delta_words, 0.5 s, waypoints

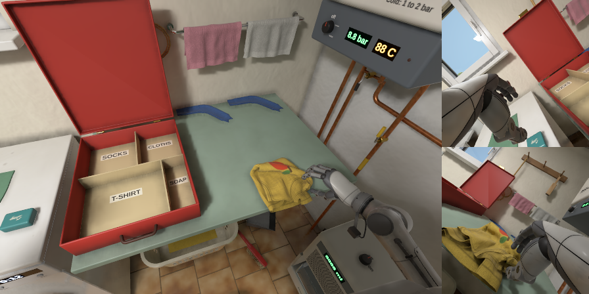R 312 598 399, -34 78 53, -40 -63 66, 39, tips 14 23 134, 25 78 135, 6 79 135, -11 79 131. L -553 396 223, -14 91 40, 29 42 -86, 70, tips 12 -8 134, 25 -94 136, 7 -94 136, -11 -94 132. Base. Head -12 46. Camera 648, 0 72 70, 100 0 0

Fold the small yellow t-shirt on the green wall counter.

R left 6 near 61 tipaway 4 ccw 2 tipleft 2 open 1t500499500i500500500m500500500r500500500 L right 1 up 1 near 1 tipaway 0 close 1t500500500i500500500m500500500r500500500 B500500500
